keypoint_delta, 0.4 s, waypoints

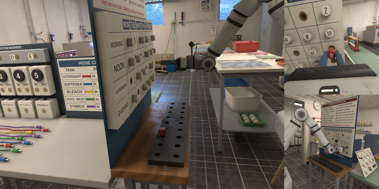R 102 153 1080, -97 0 25, 25 5 97, 25. Camera 1249, -2 28 96, 100 7 0

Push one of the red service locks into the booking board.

R468505511505498521492495473
